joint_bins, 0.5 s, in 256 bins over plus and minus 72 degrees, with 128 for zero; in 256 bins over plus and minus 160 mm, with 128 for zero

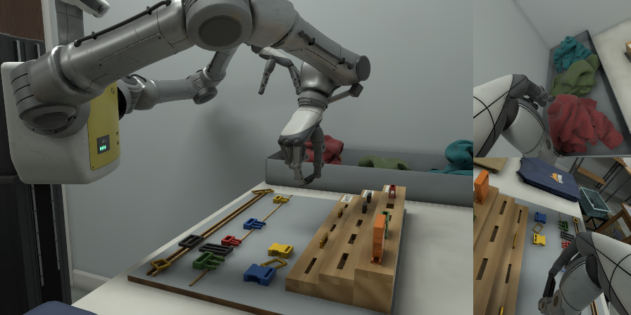R joints 107 43 -109 75 -63 98 3, 618 -169 127, 19 5 -98, -74 -65 -17, 23, tips 14 22 134, 17 74 135, 7 48 68, -11 46 61. L joints 61 73 -22 124 75 -100 56, 591 326 294, 0 0 -100, -100 0 0, 104, tips 9 10 133, 25 -112 135, 6 -113 135, -11 -113 131. Torso joints 591. Base. Camera 490 -987 329, -3 98 -19, 100 3 0

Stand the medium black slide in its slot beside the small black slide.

133 118 109 139 79 115 142 19 128 128 128 128 128 128 128 128 128 128 128 128 128 128 128 128 128 128 128 255 128 128 128 128 128 128 128 128 128 128 128 128 128 128 128 128
